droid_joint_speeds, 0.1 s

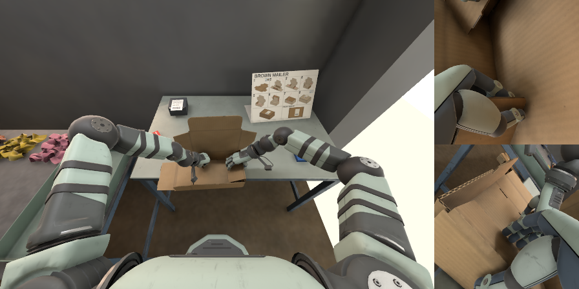R joints 75 41 92 88 52 -20 -135, 468 -93 842, -1 10 -99, -6 99 10, 62, tips 13 2 105, 17 76 106, 3 76 105, -10 77 102. L joints 102 18 38 100 15 19 -78, 509 79 795, 16 22 -96, -55 83 10, 0, tips 14 -31 104, 17 -41 104, 2 -38 104, -10 -35 101. Torso joints 738. Base. Head 0 52. Camera 127 -1 1465, 61 0 -79, 0 -100 0

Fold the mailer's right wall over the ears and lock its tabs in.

[0.00, 0.00, 0.00, 0.00, 0.00, 0.00, 0.00, 0.23, 0.000, 0.000, 0.000, 0.000, 0.000, 0.000, 0.000, 0.000, 0.000, 0.000, -0.012, 0.000, 0.00, 0.00, 0.00, 0.00, 0.00, 0.00, 0.00, 1.00, 0.000, 0.000, 0.000, 0.000, 0.000, 0.000, 0.000, 0.000, 0.000, 0.000, 0.000, 0.000, 0.000, 0.000, 0.000, 0.00, 0.00, 0.00]
